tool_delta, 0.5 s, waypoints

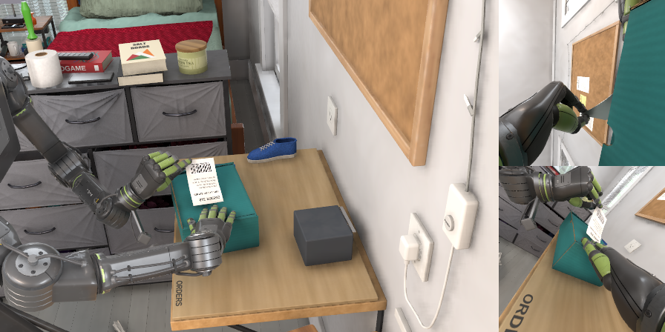R -120 790 961, 4 93 38, 0 -38 93, 30, tips 56 104 74, 27 143 97, 4 153 102, -17 145 98, -40 124 85. L -178 650 1131, 80 -18 58, -22 81 55, 0, tips 16 -37 123, 18 -47 124, 6 -45 63, -10 -43 56, -22 -41 51. Base. Camera 836, -2 51 86, 100 4 0

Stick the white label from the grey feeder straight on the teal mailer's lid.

R501496506504500502498t500500500i501501497m500495505r500498501l500501499 L502513499500500500501t502489496i500509496m500500500r500500500l501500500 B501500500
